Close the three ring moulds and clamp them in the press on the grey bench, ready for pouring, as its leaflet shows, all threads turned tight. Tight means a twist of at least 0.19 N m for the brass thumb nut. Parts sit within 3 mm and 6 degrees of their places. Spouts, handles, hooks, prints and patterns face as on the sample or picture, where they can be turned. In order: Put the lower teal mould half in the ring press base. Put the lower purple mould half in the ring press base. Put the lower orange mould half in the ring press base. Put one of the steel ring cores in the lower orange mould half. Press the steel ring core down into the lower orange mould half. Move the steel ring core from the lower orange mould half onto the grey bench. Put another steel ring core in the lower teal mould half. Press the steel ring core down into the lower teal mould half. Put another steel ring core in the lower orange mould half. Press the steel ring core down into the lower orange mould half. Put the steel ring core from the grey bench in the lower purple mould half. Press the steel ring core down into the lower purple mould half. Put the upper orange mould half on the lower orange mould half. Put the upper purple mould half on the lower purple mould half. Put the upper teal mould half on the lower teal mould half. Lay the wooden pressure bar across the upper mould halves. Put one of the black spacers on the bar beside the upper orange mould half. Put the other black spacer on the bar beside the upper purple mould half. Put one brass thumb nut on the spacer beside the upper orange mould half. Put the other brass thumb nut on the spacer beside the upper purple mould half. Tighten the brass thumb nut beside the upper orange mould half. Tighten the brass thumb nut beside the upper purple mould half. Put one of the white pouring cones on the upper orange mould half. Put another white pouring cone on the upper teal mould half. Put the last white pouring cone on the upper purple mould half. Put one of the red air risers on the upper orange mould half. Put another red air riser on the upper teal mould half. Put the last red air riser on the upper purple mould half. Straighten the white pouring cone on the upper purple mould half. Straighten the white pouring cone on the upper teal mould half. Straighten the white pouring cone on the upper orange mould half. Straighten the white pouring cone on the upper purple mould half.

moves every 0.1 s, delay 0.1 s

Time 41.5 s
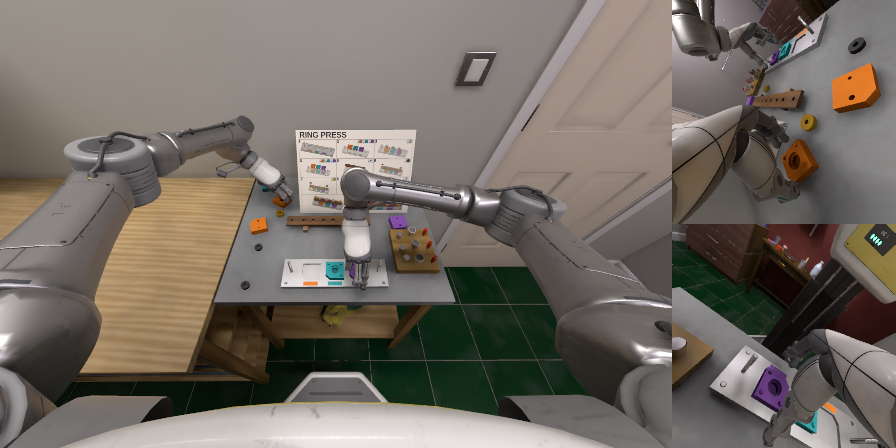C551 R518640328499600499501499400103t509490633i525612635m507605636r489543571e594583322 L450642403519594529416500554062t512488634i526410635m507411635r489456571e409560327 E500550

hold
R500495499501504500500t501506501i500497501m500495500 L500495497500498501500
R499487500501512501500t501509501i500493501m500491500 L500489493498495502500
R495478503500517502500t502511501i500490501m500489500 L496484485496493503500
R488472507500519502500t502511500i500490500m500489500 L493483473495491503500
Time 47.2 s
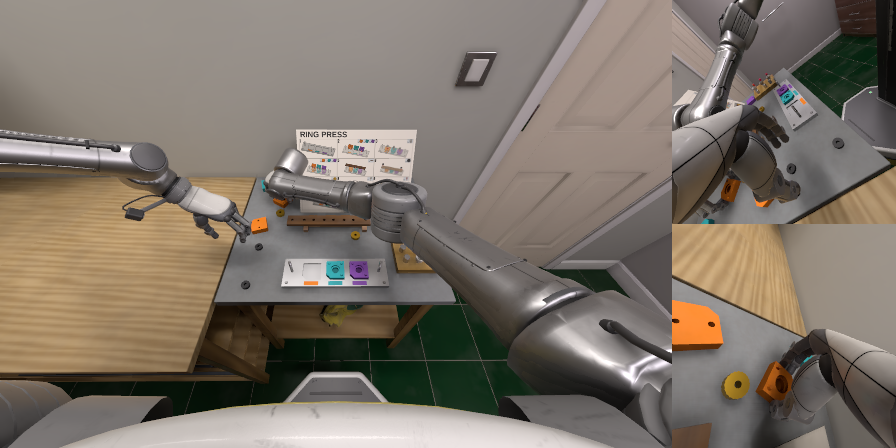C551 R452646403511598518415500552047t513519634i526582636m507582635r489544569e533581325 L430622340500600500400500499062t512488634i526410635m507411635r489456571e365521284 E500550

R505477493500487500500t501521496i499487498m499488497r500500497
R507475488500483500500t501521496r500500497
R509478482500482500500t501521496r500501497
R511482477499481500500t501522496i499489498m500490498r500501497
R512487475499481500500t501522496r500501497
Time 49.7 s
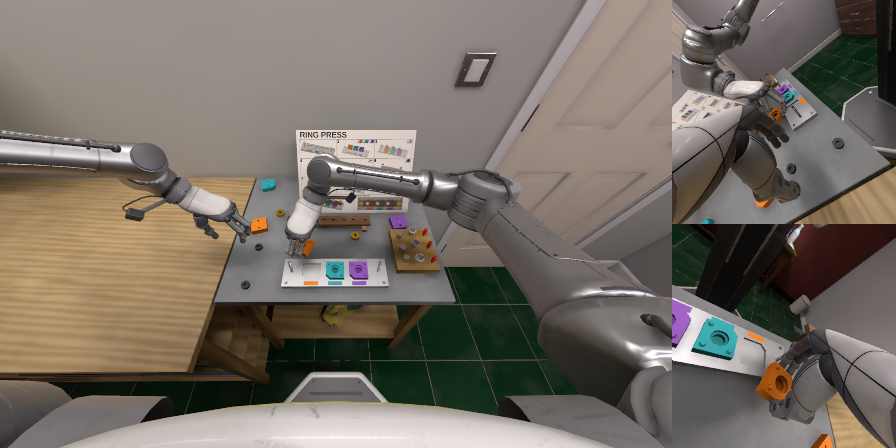C551 R479636342481598509459501409045t514520634i526581635m507581635r489547560e575579329 L430622340500600500400500499062t512488634i526410635m507411635r489456571e364521284 E500550

R512504474500481499500t500521495e498501500
R512506474500481500500t500521495i499490498e497503500
R511507476499481500500t500522495
R508509483499484499500t500521496
R504511491500488499500t500521496
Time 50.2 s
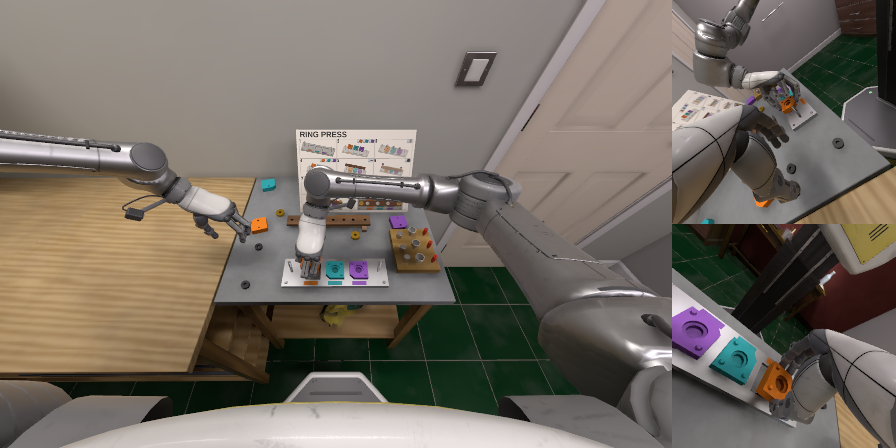C551 R485640329479598502493500400045t514520634i526581635m507581635r489547560e576579329 L430622340500600500400500499062t512488634i526410635m507411635r489456571e364521284 E500550

R502507496500493500500t500521496
Rt500521495
R501499499t500521495
Rt500521495
Rt500521496
Rt500521496
Rt500521496
R500499500t500521496
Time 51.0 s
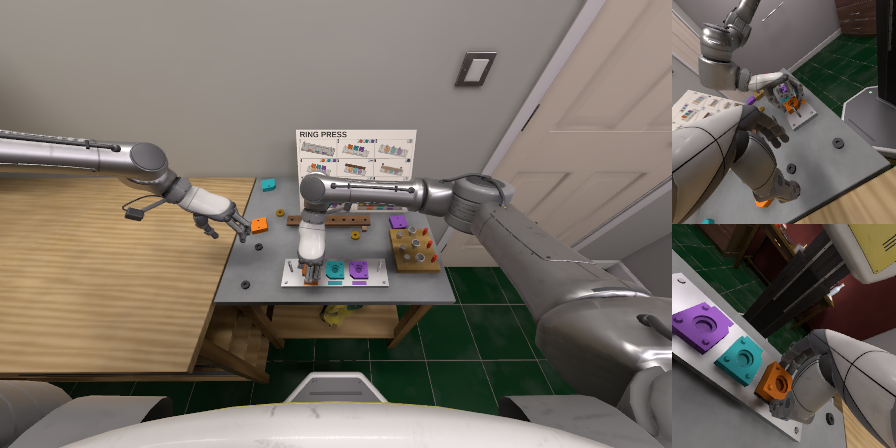C551 R485642328479598500501500400045t514520634i526581635m507581635r489547560e574580329 L430622340500600500400500499062t512488634i526410635m507411635r489456571e364521284 E500550

Rt500521495
Rt499521495
Rt499521495
Rt499521496
R501499499499500501500t499521496
R502500499496500504500t499521496
R502501500495500505500t499521495
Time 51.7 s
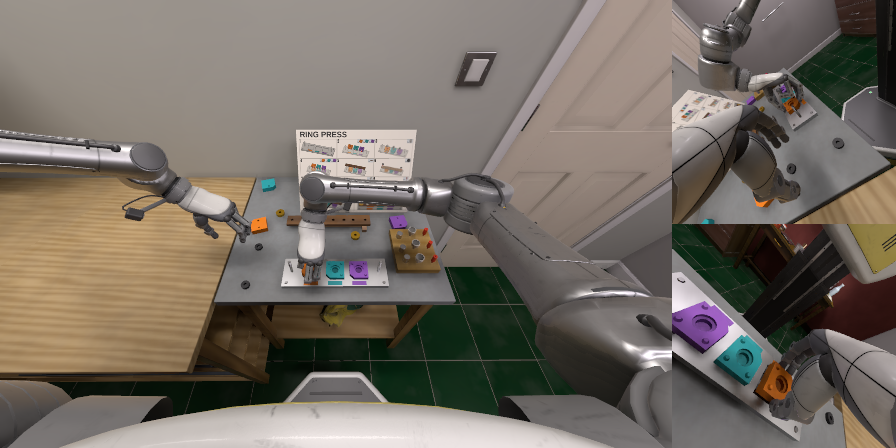C551 R485642328479598499501500400045t514520634i526581635m507581635r489547560e573581329 L430622340500600500400500499062t512488634i526410635m507411635r489456571e364521284 E500550

R502503500t499521495
R501503499499500501500t499521495
R502502500t499521496
R503500501501500499500t499521496
R502500501502500498500t499521496
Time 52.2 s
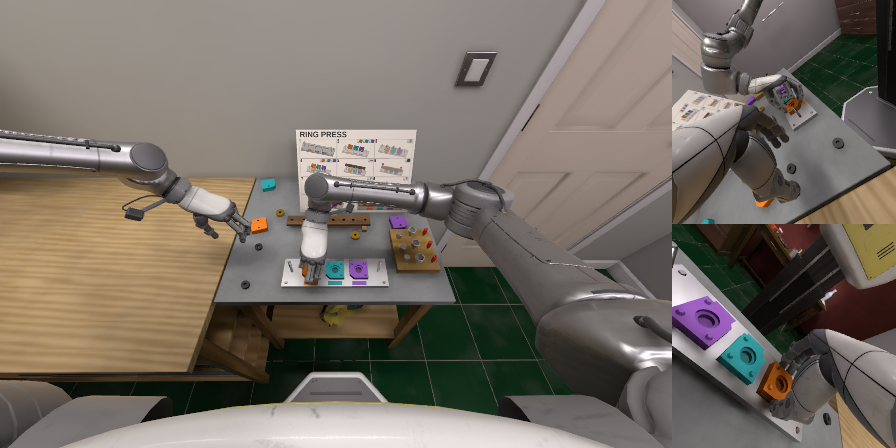C551 R485644328474597494501495400045t514520634i526581635m507581635r489547560e575583328 L430622340500600500400500499062t512488634i526410635m507411635r489456571e364521284 E500550

R501501499503500497500t499521495
R501501498504500497500t499521495
R501501498503500497500t499521496
R500501498t499521496
R500502498t499521496
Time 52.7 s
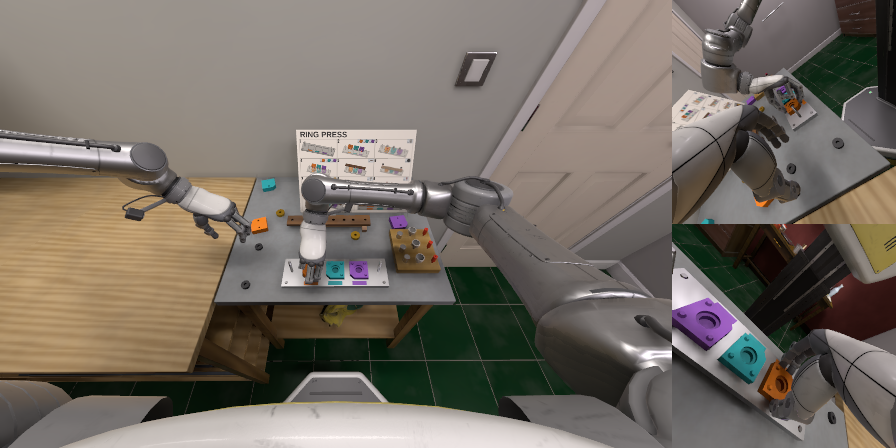C551 R485644329479598499501499400045t514520634i526581635m507581635r489547560e573582329 L430622340500600500400500499062t512488634i526410635m507411635r489456571e364521284 E500550

Rt499522495
Rt499522495
Rt499522495
Rt499522495
R501501498t499511499i500495500m500495499
R501500498t500499500i500499500m500499500
Ri500501500m500501500
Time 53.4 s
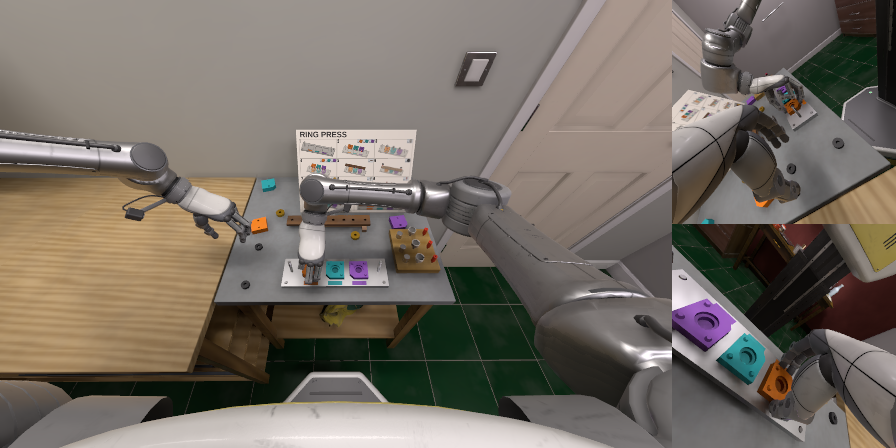C551 R485644328480598499501499400046t513518634i526580635m507580635r489547560e573582329 L430622340500600500400500499062t512488634i526410635m507411635r489456571e364521284 E500550

hold
R501500499t500501500i500502500m500501500
R501499499t500501500i500502500m500501500
R501497499t500497500i500506500m500505500
R501493499t499495500i500508500m500509500r500498505
R501489499i500506500m500507500r500497507
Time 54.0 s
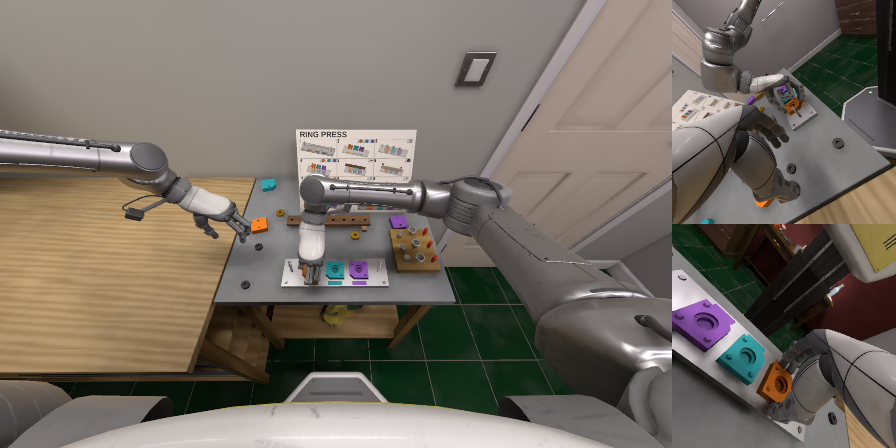C551 R485644328480598499501499400054t513515634i526585635m507585635r489547560e573582329 L430622340500600500400500499062t512488634i526410635m507411635r489456571e364521284 E500550

R501487499t500498500m500503500r500498508
R501490499r500499506
Rt500501500r500500504
hold
R500499499
hold
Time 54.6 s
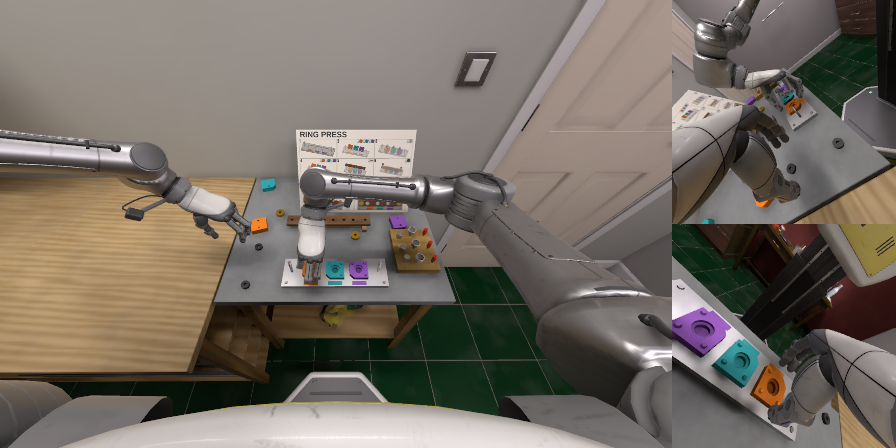C551 R485639328480598499501499400061t512512634i526590635m507590635r489544571e574579329 L430622340500600500400500499062t512488634i526410635m507411635r489456571e364521284 E500550

Rt500499500i500501501m500499500
Rt499495501i498507502m499487495
Rt498487501i495515501m498468479
Rt497481500i494519499m499461459r500499501
Rt497483498i493515497m501471456
Ri495508498
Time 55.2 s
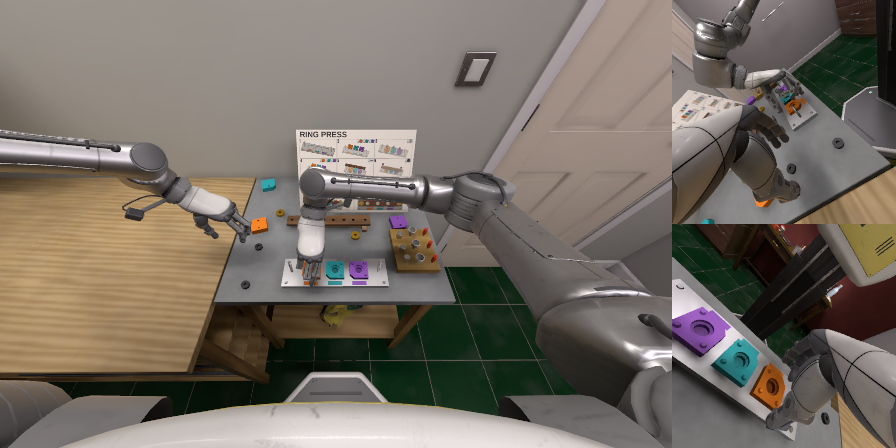C551 R485639328480598499501499400065t510500635i522605636m505559615r489544571e573579329 L430622340500600500400500499062t512488634i526410635m507411635r489456571e364521284 E500550

hold
Rm500499494
Rm500501495
R504496499500503499500t501506501i500496501
R510491501500507498500t501509501i499493501
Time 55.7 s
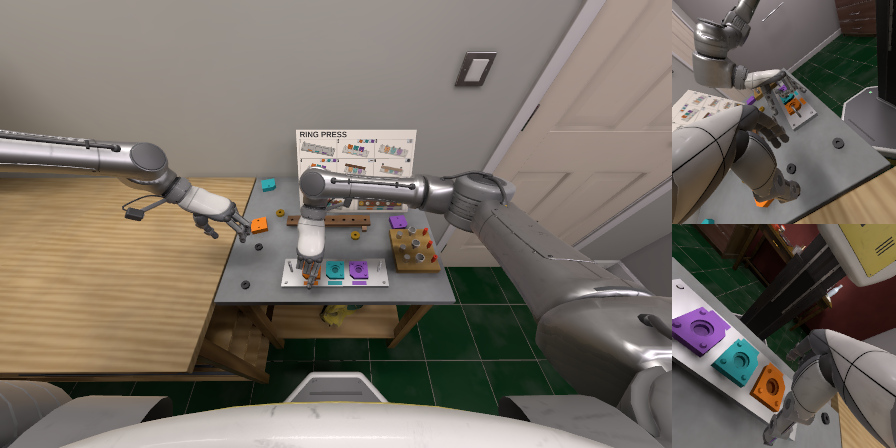C551 R485639328480598499501499400072t509490633i517611635m507546582r489543572e573579329 L430622340500600500400500499062t512488634i526410635m507411635r489456571e364521284 E500550

R520488504500509497500t502512500i500490500m500500499e520489500
R532489507500510497500t502511500i500494499e529488498
R542492509500511497500t502510498i500496498e537490494
R550495511499511497500t502509495i500496499
R554497512499510496500t503510492i500493497
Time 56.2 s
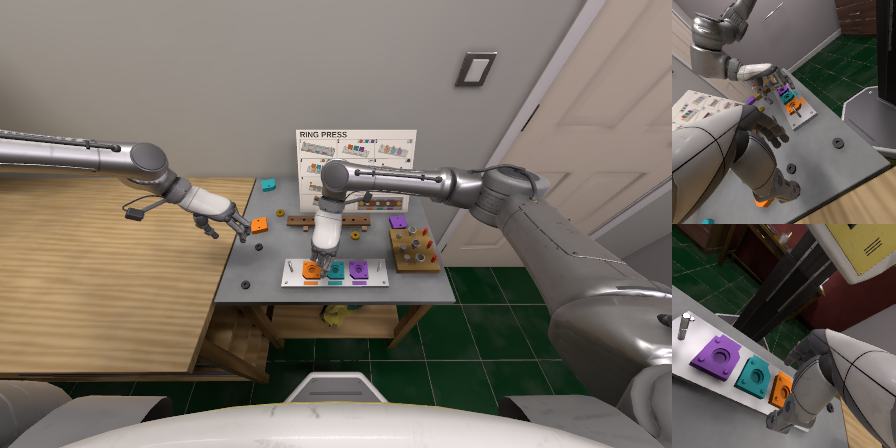C551 R498635331485599503484500401051t511506634i516598636m507547580r489543572e587574328 L430622340500600500400500499062t512488634i526410635m507411635r489456571e364521284 E500550

R555498512499510496500t503510490i500490493
R555499512499510496500t502510493i500489490
R555499512498510496500t502510496i500490491e536489483
R554499512498511496500i500491495e533488483
R553500512499511496500i501490498e530490482
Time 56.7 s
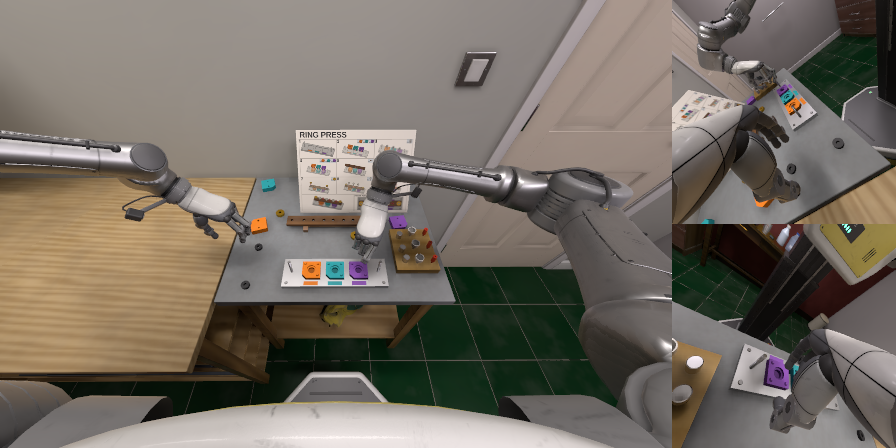C551 R528634339492600503465500406028t515521623i516584626m507547580r489543572e610570319 L430622340500600500400500499062t512488634i526410635m507411635r489456571e364521284 E500550

R548502511499510497500i501494500e524493484
R540504509498510497500t501502500i501495500
R529508507498510497500t500503500
R516511504499508497500t499497500i500496499
R506510501499505497500t500503499i501492498m500500498r500501498
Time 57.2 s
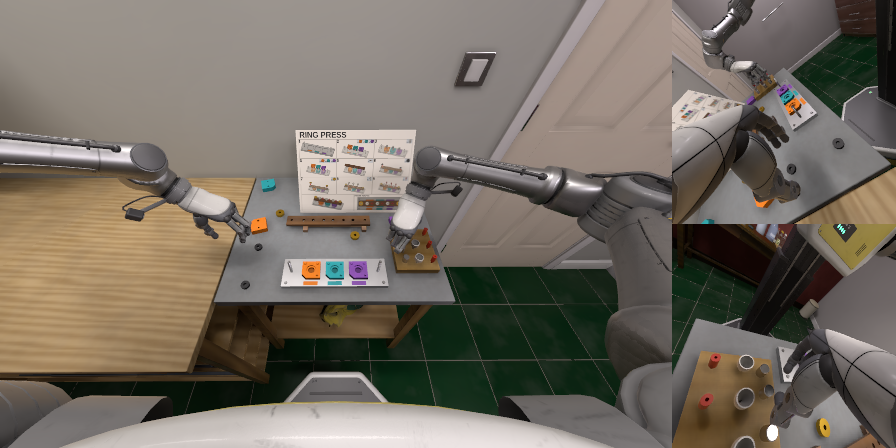C551 R551636345497600500447499415018t516526622i518574624m507547580r489543572e624567310 L430622340500600500400500499062t512488634i526410635m507411635r489456571e364521284 E500550

Rt501502500i500499500m500500501r500501500
R499500499500501500500t501507499i501497499m500500499r500500499
Rt500501501i499504501m500500501r500500501
hold
R501502499
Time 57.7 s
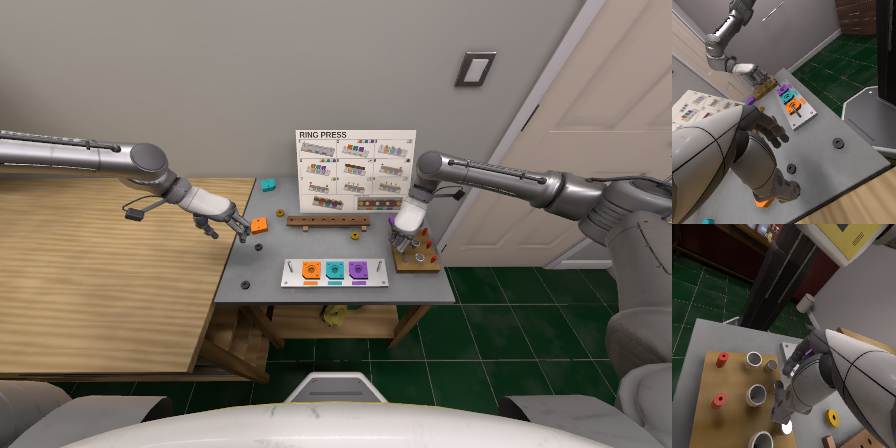C551 R552639345500600499443499418012t516530622i518570623m507547579r489544571e624568310 L430622340500600500400500499062t512488634i526410635m507411635r489456571e364521284 E500550

R500507499
R499510499
R499508499501500499500
R500505499t501504500i501496500
R500503499t501506500i501495500
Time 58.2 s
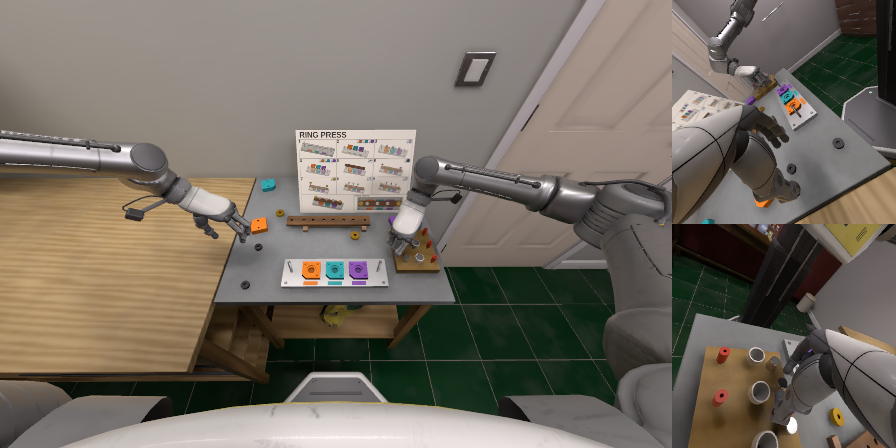C551 R552643345500600500443500418015t516529623i518573624m507547580r489544571e623570310 L430622340500600500400500499062t512488634i526410635m507411635r489456571e364521284 E500550

Ri501495500
Rt501506500i500495500
Rt501506500i500495500
Rt501506500i500495500
Rt500503499i500497499
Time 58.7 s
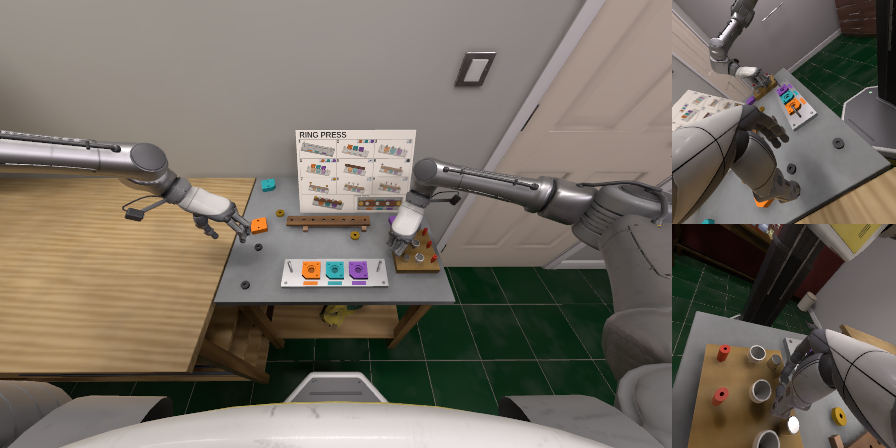C551 R552644345500600500443500418005t517536623i518567624m507547580r489544571e623570310 L430622340500600500400500499062t512488634i526410635m507411635r489456571e364521284 E500550

Rt500505498i501495497m500500498r500500498
R500497499500501500500t501507496i502492495m500500496r500500497
R499491498500503500500t500507497r500500497
R493488497500506500500t500509497i501492497m500500497r500500497
R483490495500509501500t501509498m500500497r500500497
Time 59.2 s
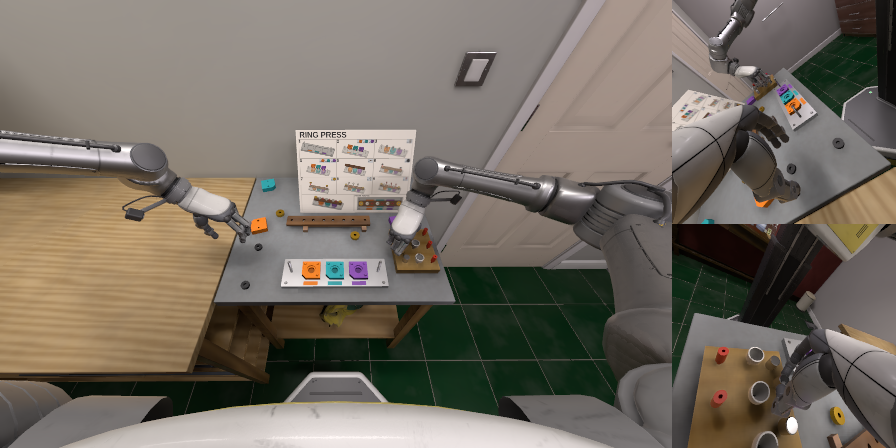C551 R552642345501600500441500419004t517536622i519565623m507547576r489544569e624569309 L430622340500600500400500499062t512488634i526410635m507411635r489456571e364521284 E500550

R471492492500511501500t501509498m500500497r500500497e495498505
R461494490500511500500
R454495488500511500500t500508498m500500497r500501497
R450497487500511501500
R449498486500511501500t500508497m500500497r500501497
